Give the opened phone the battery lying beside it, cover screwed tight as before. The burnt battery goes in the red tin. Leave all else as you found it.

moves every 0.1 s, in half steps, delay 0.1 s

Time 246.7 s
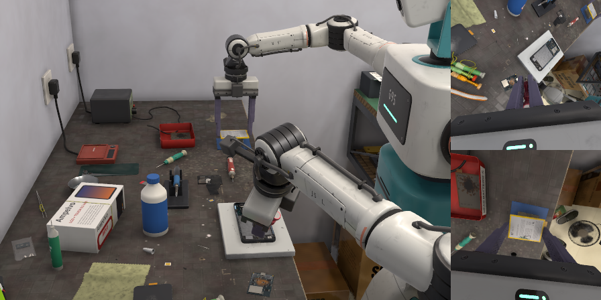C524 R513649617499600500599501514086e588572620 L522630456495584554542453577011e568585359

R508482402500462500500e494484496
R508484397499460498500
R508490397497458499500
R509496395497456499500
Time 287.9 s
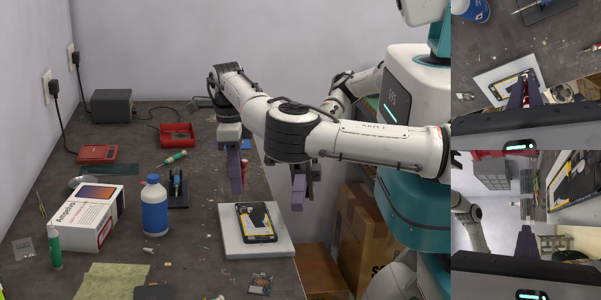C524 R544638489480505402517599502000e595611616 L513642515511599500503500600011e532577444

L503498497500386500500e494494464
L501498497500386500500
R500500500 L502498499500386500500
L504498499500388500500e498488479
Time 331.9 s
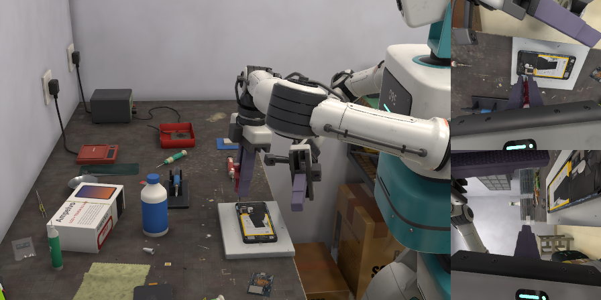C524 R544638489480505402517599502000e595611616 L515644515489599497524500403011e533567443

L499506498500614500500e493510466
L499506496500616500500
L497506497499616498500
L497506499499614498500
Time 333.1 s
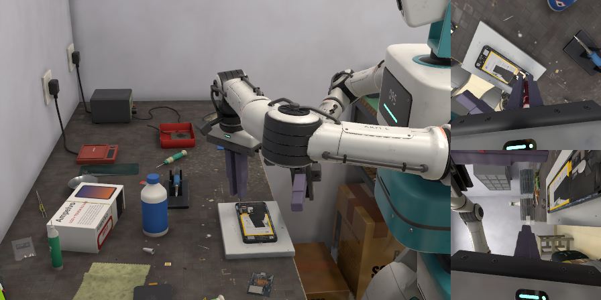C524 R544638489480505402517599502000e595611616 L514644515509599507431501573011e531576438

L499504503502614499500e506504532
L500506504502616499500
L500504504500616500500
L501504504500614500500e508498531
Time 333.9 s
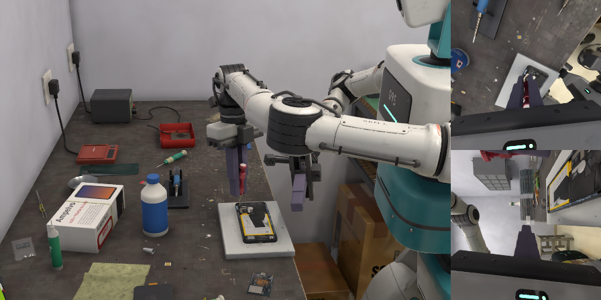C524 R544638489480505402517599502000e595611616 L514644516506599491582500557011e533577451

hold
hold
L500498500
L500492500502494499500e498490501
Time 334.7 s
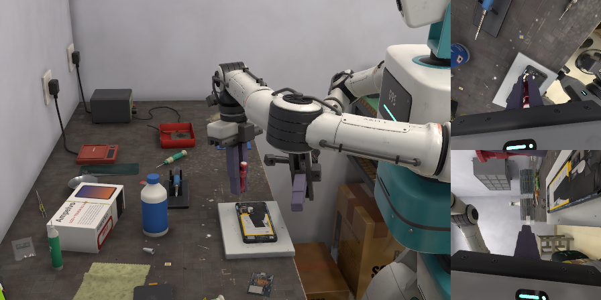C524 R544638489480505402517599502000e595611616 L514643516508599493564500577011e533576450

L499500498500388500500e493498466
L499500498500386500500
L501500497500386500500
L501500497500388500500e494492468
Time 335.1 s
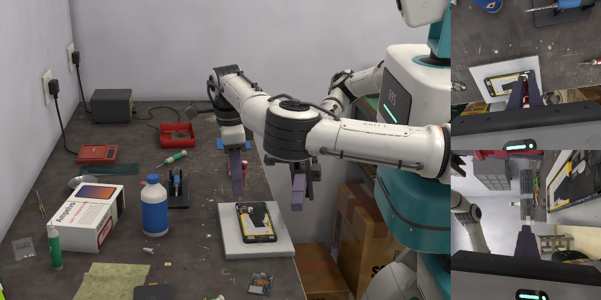C524 R544638489480505402517599502000e595611616 L514643515511599502483500598011e531576443

L502500499499388498500
L502500499499386498500
L501500497500386500500e498482479
L502500499498386501500
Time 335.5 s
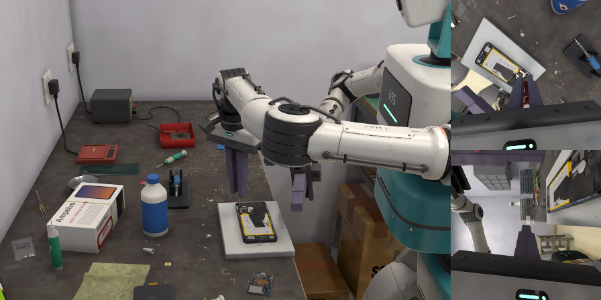C524 R544638489480505402517599502000e595611616 L514643515506599510414500550011e530575436

L504500500499386498500
L503500501500386500500
L502498499500386500500e503480507
L503498501500386500500
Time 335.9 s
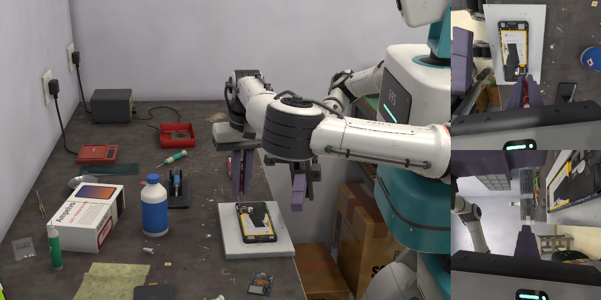C524 R544638489480505402517599502000e595611616 L514643515496599510406500466011e530571434

L501500502500386500500e506478521
L501502502500386500500
L501500502500386500500
L501500502500386500500e508490531
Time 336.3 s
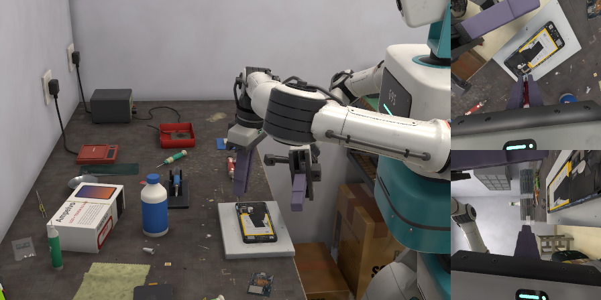C524 R544638489480505402517599502000e595611616 L515643515490599503466500406011e532567439

L499498503501388502500
L499498503501388502500
L499500503502386499500e508496531
L498502501500386500500
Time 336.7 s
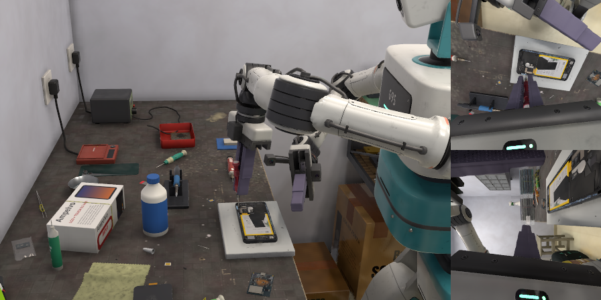C524 R544638489480505402517599502000e595611616 L515643516490599494550500414011e533566446

L498500501501388502500
L498500501501396502500e505500517
L498502501500434500500
L500504500
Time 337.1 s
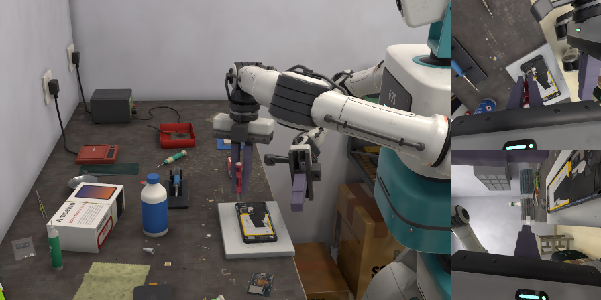C524 R544638489480505402517599502000e595611616 L514643516498599489598500481011e535565451

L500508500
L500508500501500502500
L500506500
hold
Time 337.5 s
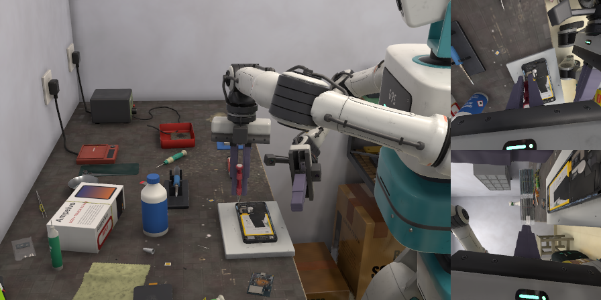C524 R544638489480505402517599502000e595611616 L514644516499599489600500491011e535566452

hold
L500498500
L500494500
L501492502
hold
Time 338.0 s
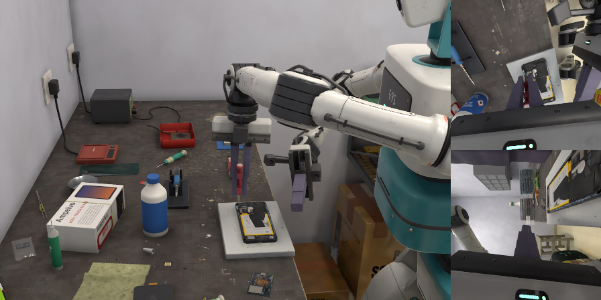C524 R544638489480505402517599502000e595611616 L514644516499599489600500491011e535566451

L501500502
L500504500
L500508500
L500510500
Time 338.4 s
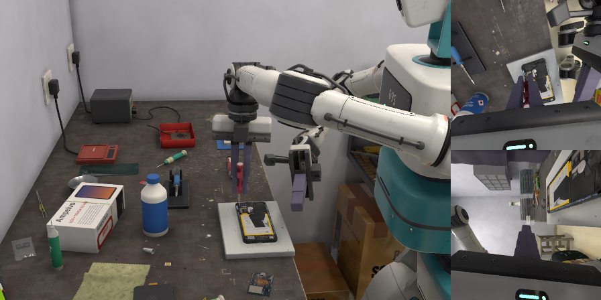C524 R544638489480505402517599502000e595611616 L514644516499599489600500491011e535566452

hold
hold
L500504500499548498500
L502504499499596498500e497498486
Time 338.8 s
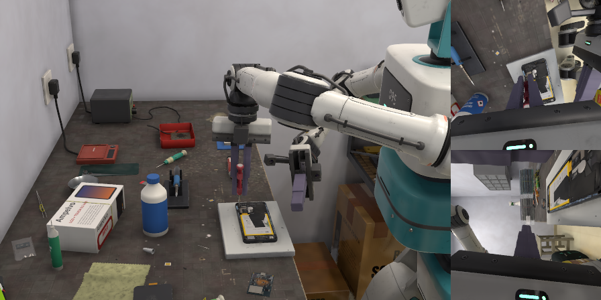C524 R544638489480505402517599502000e595611616 L514644516498599489599500486011e535566452

L502504499500612500500
L502504499500614500500
L501506497499616498500e491502471
L503504497499616498500
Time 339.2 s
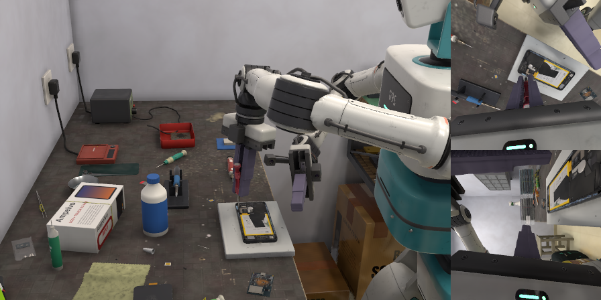C524 R544638489480505402517599502000e595611616 L515644516490599494554501416011e534566447

L501504497499614498500
L500506496499614498500e492508469
L500506496499614498500
L499506496497614499500
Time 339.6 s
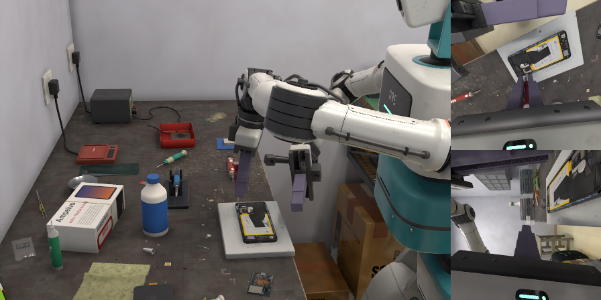C524 R544638489480505402517599502000e595611616 L515644515489599504470501404011e532567440

L499506496497616499500
L499506496500616500500e494520481
L499506496500614500500
L497506499498614501500
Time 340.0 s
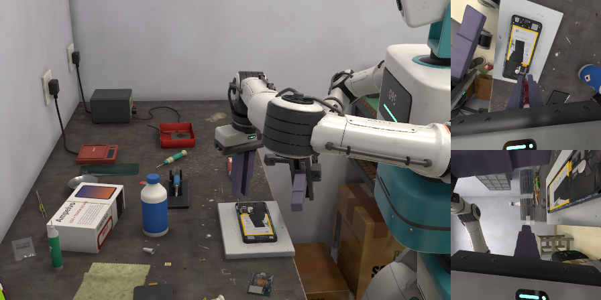C524 R544638489480505402517599502000e595611616 L514644515496599511408500462011e531571434

L497506499498614501500e500516504
L497506499500616500500
L498506501500616500500
L498506501498614501500e503510529
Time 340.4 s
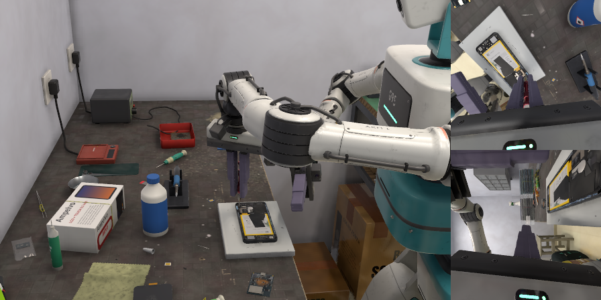C524 R544638489480505402517599502000e595611616 L514644515505599511411500547011e530575435

L498506501498614501500
L499506503500616500500
L501506502500614500500e507502534
L501506502500614500500
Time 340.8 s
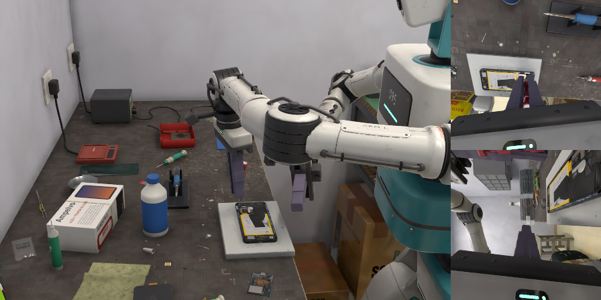C524 R544638489480505402517599502000e595611616 L514644515511599502479500598011e531577442

L501506502500616500500
L501504502500616500500
L503504501500614500500e506498521
L503506501500606500500
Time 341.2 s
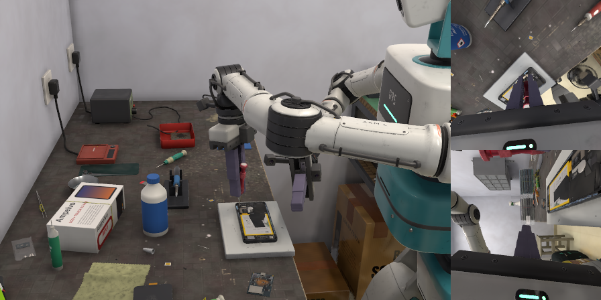C524 R544638489480505402517599502000e595611616 L514644516508599493562500579011e533577449

L502504499500566500500
L501504497499524498500
hold
hold
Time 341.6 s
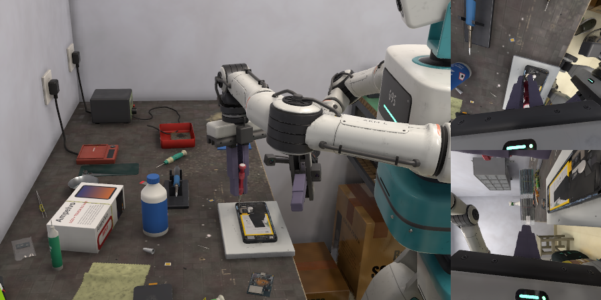C524 R544638489480505402517599502000e595611616 L514644516505599491588500548011e534577451

L500498500
L500492500500492500500
L499492498500450500500e498494494
L499496498500408500500e497494486
L499500498500390500500
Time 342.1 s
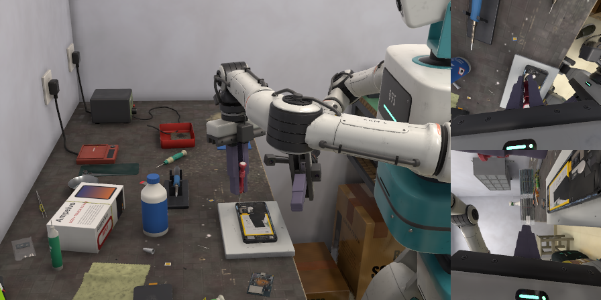C524 R544638489480505402517599502000e595610616 L514643516507599491579500562011e533576450

L499500496500388500500
L499500498500388500500e492496471
L499500498500386500500
L499500498500386500500
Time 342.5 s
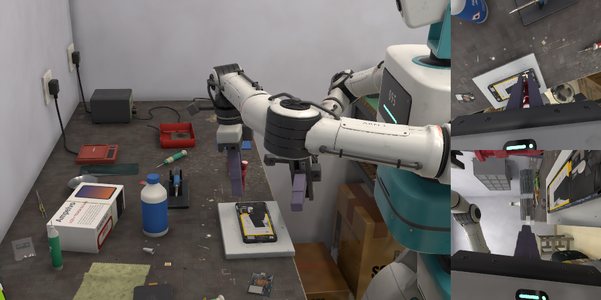C524 R544638489480505402517599502000e595611616 L514643515511599500505500600011e532576445

L501500497500388500500
L502500499499388498500e496488474
L502500499499386498500
L502500499500386500500
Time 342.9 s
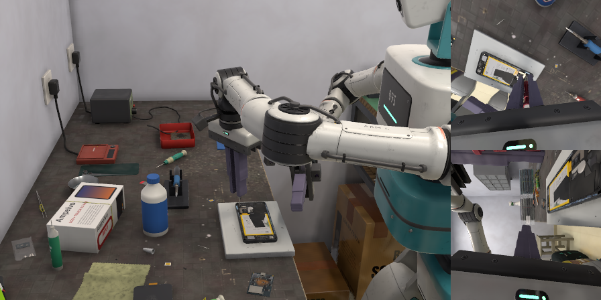C524 R544638489480505402517599502000e595611616 L514643515507599508427500568011e531575438

L502500499500386500500e499484487
L502500499499386498500
L503500501499386498500
L503500501500386500500e504478509
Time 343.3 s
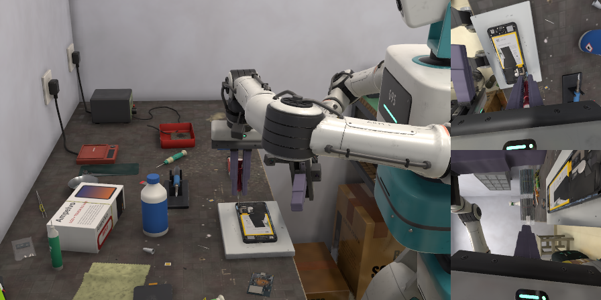C524 R544638489480505402517599502000e595611616 L514643515499599511401500487011e530571434

L503500501500386500500
L503500501500386500500
L501500502500386500500e508482529
L501498502500386500500
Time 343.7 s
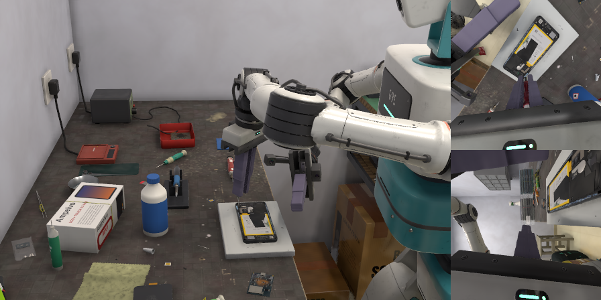C524 R544638489480505402517599502000e595611616 L515643515491599506447500415011e531568437

L501498502500386500500
L501500502500388500500e510488535
L499500503500388500500
L499500503501386502500
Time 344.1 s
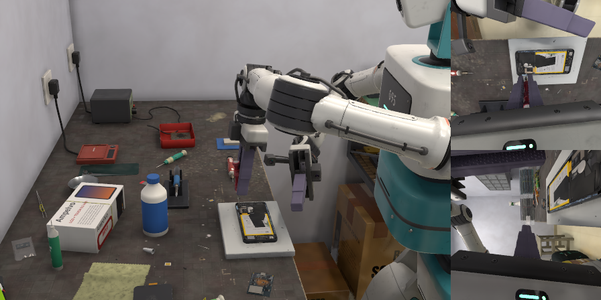C524 R544638489480505402517599502000e595611616 L515643516490599496531500405011e533565445

L498502501501386502500e508500525
L498500501500386500500
L499498503500396500500
L500502500501436502500
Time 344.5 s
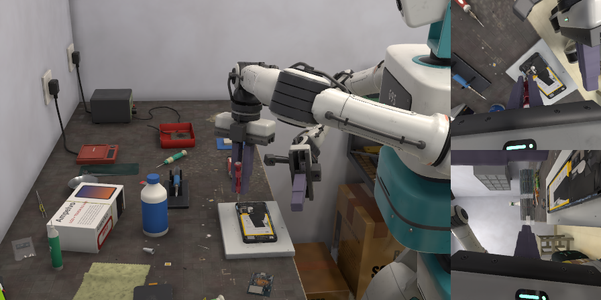C524 R544638489480505402517599502000e595611616 L514643516496599490593500463011e535565451

L498506501501478502500
L498508501e501498504
L500508500
hold
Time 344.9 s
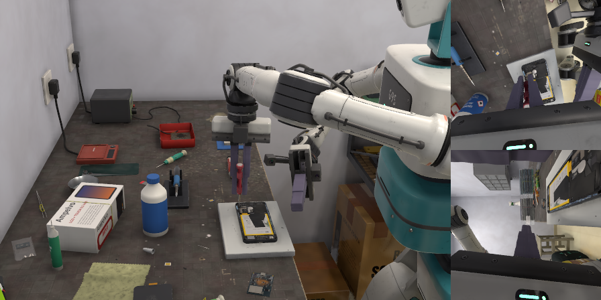C524 R544638489480505402517599502000e595611616 L514644516499599489600500491011e536565453

L500504500
hold
hold
L500496500
L500492500
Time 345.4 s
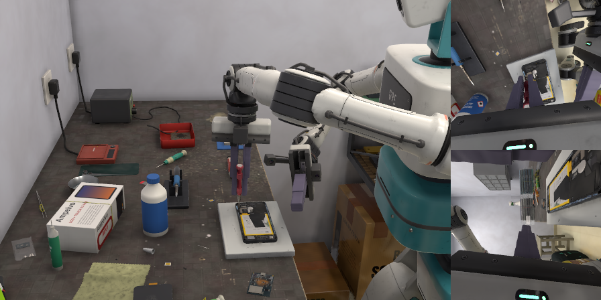C524 R544638489480505402517599502000e595611616 L514645516499599489600500491011e536565453

L499492498
L501494497
L501500497
L500504500
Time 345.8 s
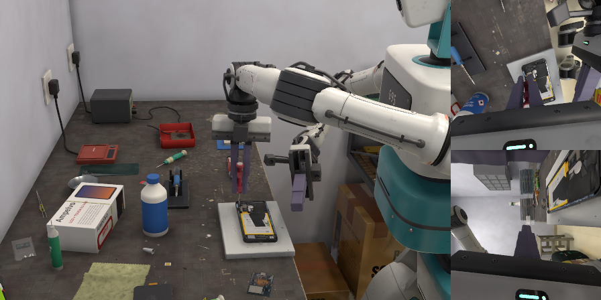C524 R544638489480505402517599502000e595611616 L514643516499599489600500491011e536564452

L500508500
L500508500
hold
hold
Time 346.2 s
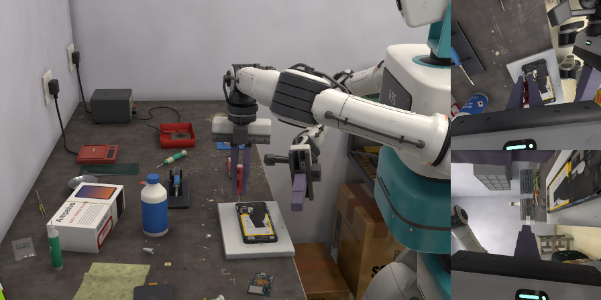C524 R544638489480505402517599502000e595611616 L514645516499599489600500491011e535565452

L500496500
L500492500
L500492500
hold
hold
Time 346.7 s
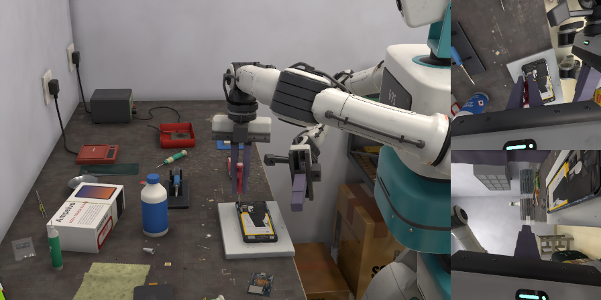C524 R544638489480505402517599502000e595611616 L514644516499599489600500491011e536565452

L499502498
L500506500
L500510500
hold
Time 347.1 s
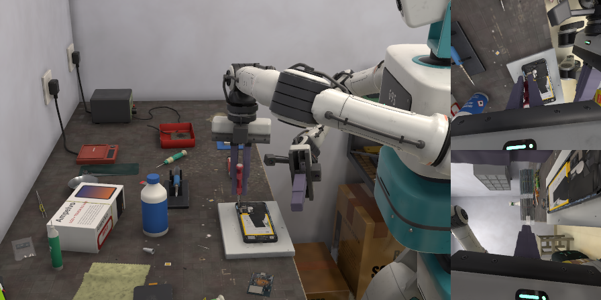C524 R544638489480505402517599502000e595611616 L514645516499599489600500491011e535565452

hold
L500496500
L500492500
L502490499
hold
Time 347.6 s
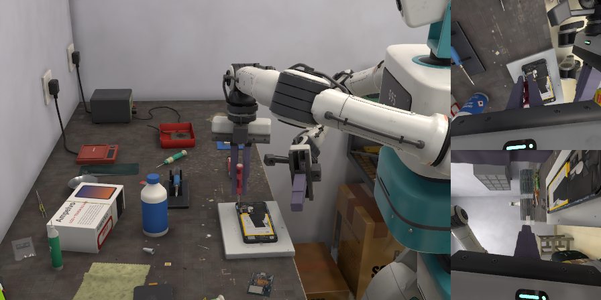C524 R544638489480505402517599502000e595611616 L514644516499599489600500491011e535565452

L499500498
L499504498
L500508500
L500508500
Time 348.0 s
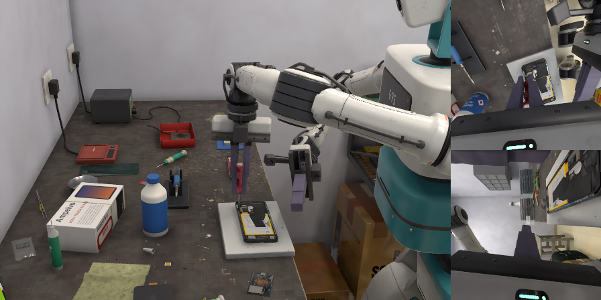C524 R544638489480505402517599502000e595611616 L514644516499599489600500491011e535565452

L500504500
L500502500
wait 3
L500500500500508500500
L502500499500548500500
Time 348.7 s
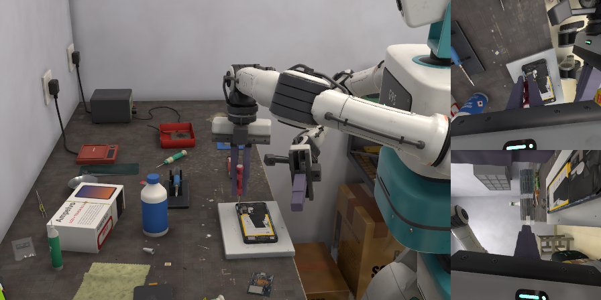C524 R544638489480505402517599502000e595611616 L514645516499599489600500491011e535565452

L502498499500590500500e497492486
L502498499499608498500
L502498499499612498500
L502500499499612498500e492500471
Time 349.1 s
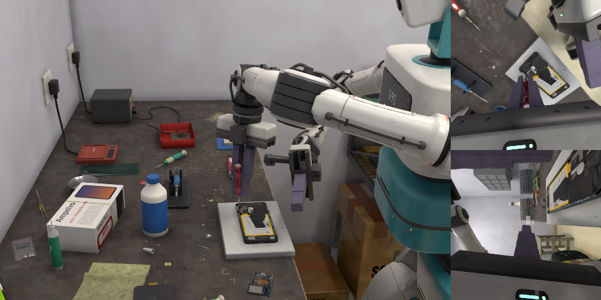C524 R544638489480505402517599502000e595611616 L515644516493599491578500438011e534565449

L501498497499612498500
L501498497499612498500
L499500498500612500500e492506464
L499500496500612500500
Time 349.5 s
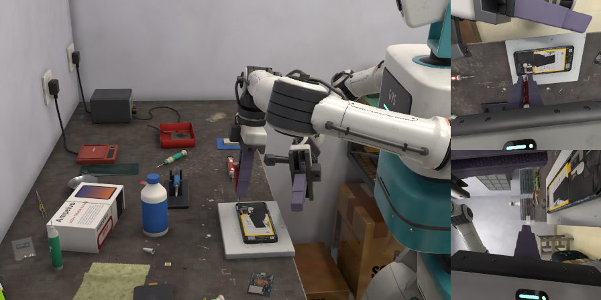C524 R544638489480505402517599502000e595611616 L515644515489599500503500400011e532566442

L499498496500614500500
L499500498499614498500e495516476
L499500498500612500500
L498498501500612500500
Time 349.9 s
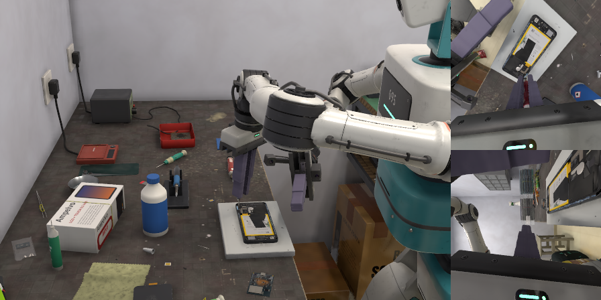C524 R544638489480505402517599502000e595611616 L515644514493599508425500434011e531569435

L498498501498606501500e498516501
L498500501500566500500
L500500500501522502500
hold
